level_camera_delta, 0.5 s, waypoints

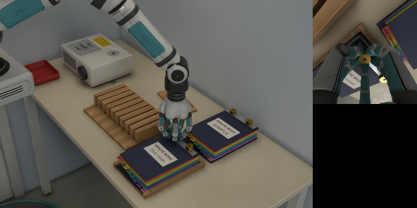R 69 933 1176, 0 100 0, 57 0 -82, 22, tips 0 -19 147, 17 -6 147, 12 15 147, -11 15 147, -17 -6 147. Base. Camera 1756, 0 57 82, 100 -1 0

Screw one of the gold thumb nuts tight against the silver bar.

R500500500500621500485t500502499i498502498m497500499r501497499l503500498 B500500500
